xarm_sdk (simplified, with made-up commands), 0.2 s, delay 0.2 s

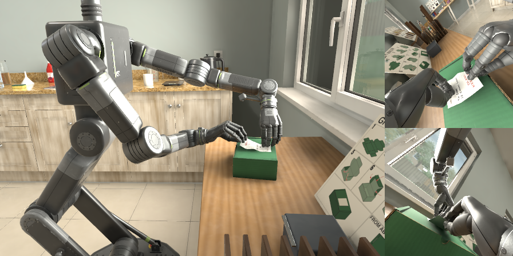R 502 64 868, 88 -20 -44, 43 -10 90, 0, tips 15 41 124, 21 53 126, 4 53 124, -12 48 121, -28 49 110. L 585 54 850, 0 -6 -100, 9 99 -6, 0, tips 13 -48 121, 21 -48 124, 5 -49 124, -12 -50 122, -28 -53 109. Base. Camera 373 -920 1216, -6 95 -29, 100 6 -3
right.set_servo_cartesian([502.5, 63.5, 868.0, 116.0, -0.2, 77.1])
right.set_gripper_position(0)
right.move_thumb(15.0, 40.6, 124.1)
right.move_index(20.8, 52.6, 126.2)
right.move_middle(4.3, 53.5, 124.4)
right.move_ring(-12.0, 48.2, 120.7)
right.move_little(-27.9, 49.1, 109.6)
left.set_servo_cartesian([584.7, 53.6, 850.2, -176.8, 0.1, 174.6])
left.set_gripper_position(0)
left.move_thumb(13.3, -47.7, 121.2)
left.move_index(21.0, -47.6, 124.3)
left.move_middle(5.3, -49.0, 123.8)
left.move_ring(-12.2, -50.5, 121.6)
left.move_little(-27.5, -52.8, 109.5)
base.move(0.0, 0.0, 0.0)

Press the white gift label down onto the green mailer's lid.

right.set_servo_cartesian([502.3, 63.7, 868.0, 116.1, -0.2, 77.2])
right.set_gripper_position(62)
right.move_thumb(15.1, 33.6, 124.2)
right.move_index(20.8, 60.4, 126.1)
right.move_middle(4.4, 61.1, 124.7)
right.move_ring(-12.0, 55.9, 120.6)
right.move_little(-27.9, 57.8, 109.5)
left.set_servo_cartesian([583.3, 54.3, 843.1, -177.0, -0.2, 174.7])
left.set_gripper_position(1)
left.move_thumb(19.5, -77.7, 102.5)
left.move_index(19.6, -30.2, 114.9)
left.move_middle(4.6, -40.3, 119.6)
left.move_ring(-12.2, -50.6, 121.7)
left.move_little(-27.6, -53.4, 109.5)
base.move(0.1, 0.0, 0.0)
